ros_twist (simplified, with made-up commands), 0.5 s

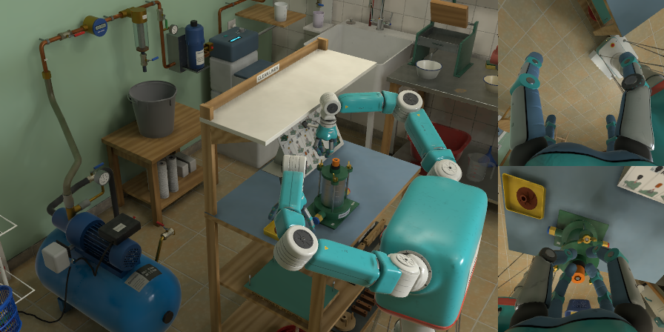R 509 -331 268, 3 0 -100, -60 -80 -2, 21, tips 0 -17 122, 19 0 123, 0 18 123, -19 0 124. L 417 179 312, 0 0 -100, 0 -100 0, 126, tips 0 73 123, 73 0 123, 0 -73 123, -73 0 123. Base. Camera -156 1532 1486, 39 -74 -55, -88 -47 0

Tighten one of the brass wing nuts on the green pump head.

right_twist: {linear: {x: -0.070, y: 0.054, z: 0.001}, angular: {x: -0.04, y: 0.02, z: 2.12}}
right_gripper: {position: 0.022}
right_thumb: {thumb_x: 0.000, thumb_y: 0.000, thumb_z: 0.000}
right_index: {index_x: 0.000, index_y: 0.000, index_z: 0.000}
right_middle: {middle_x: 0.000, middle_y: 0.000, middle_z: 0.000}
right_ring: {ring_x: 0.000, ring_y: 0.000, ring_z: 0.000}
left_twist: {linear: {x: 0.000, y: 0.000, z: 0.000}, angular: {x: 0.00, y: 0.00, z: 0.00}}
left_gripper: {position: 0.126}
left_thumb: {thumb_x: 0.000, thumb_y: 0.000, thumb_z: 0.000}
left_index: {index_x: 0.000, index_y: 0.000, index_z: 0.000}
left_middle: {middle_x: 0.000, middle_y: 0.000, middle_z: 0.000}
left_ring: {ring_x: 0.000, ring_y: 0.000, ring_z: 0.000}
cmd_vel: {linear: {x: 0.000, y: 0.000}, angular: {z: 0.000}}
